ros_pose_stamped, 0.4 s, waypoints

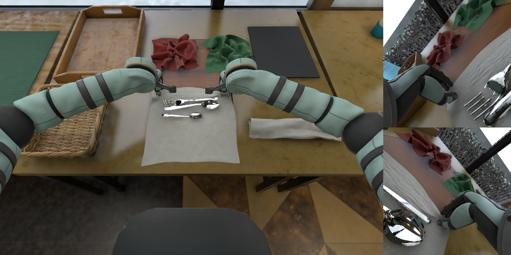R 585 -109 13, 0 0 -100, 100 0 0, 9, tips 13 27 105, 18 48 106, 3 50 105. L 590 115 13, 0 0 -100, -100 0 0, 14, tips 13 -24 104, 18 -51 105, 4 -50 105. Base. Head 0 52. Camera 162 0 543, 46 0 -89, 0 -100 0
right_pose: {position: {x: 0.5846, y: -0.1095, z: 0.0130}, orientation: {x: -0.706, y: -0.708, z: 0.000, w: 0.002}}
right_gripper: {position: 0.0095}
right_thumb: {thumb_x: 0.0127, thumb_y: 0.0270, thumb_z: 0.1053}
right_index: {index_x: 0.0180, index_y: 0.0481, index_z: 0.1058}
right_middle: {middle_x: 0.0033, middle_y: 0.0501, middle_z: 0.1053}
left_pose: {position: {x: 0.5900, y: 0.1152, z: 0.0125}, orientation: {x: -0.707, y: 0.707, z: -0.002, w: 0.001}}
left_gripper: {position: 0.0139}
left_thumb: {thumb_x: 0.0132, thumb_y: -0.0241, thumb_z: 0.1041}
left_index: {index_x: 0.0179, index_y: -0.0514, index_z: 0.1054}
left_middle: {middle_x: 0.0035, middle_y: -0.0499, middle_z: 0.1051}
base: {forward: 0.0000, left: 0.0000, turn_left: 0.000}
head: {pan: 0.000, tilt: 0.899}

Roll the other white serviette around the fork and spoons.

right_pose: {position: {x: 0.5847, y: -0.1105, z: 0.0103}, orientation: {x: -0.706, y: -0.708, z: 0.000, w: 0.001}}
right_gripper: {position: 0.0000}
right_thumb: {thumb_x: 0.0128, thumb_y: 0.0357, thumb_z: 0.1045}
right_index: {index_x: 0.0182, index_y: 0.0388, index_z: 0.1045}
right_middle: {middle_x: 0.0033, middle_y: 0.0421, middle_z: 0.1054}
left_pose: {position: {x: 0.5894, y: 0.1152, z: 0.0099}, orientation: {x: -0.707, y: 0.708, z: 0.001, w: -0.001}}
left_gripper: {position: 0.0018}
left_thumb: {thumb_x: 0.0124, thumb_y: -0.0294, thumb_z: 0.1042}
left_index: {index_x: 0.0179, index_y: -0.0430, index_z: 0.1055}
left_middle: {middle_x: 0.0035, middle_y: -0.0420, middle_z: 0.1052}
base: {forward: 0.0001, left: 0.0000, turn_left: 0.000}
head: {pan: -0.001, tilt: 0.899}
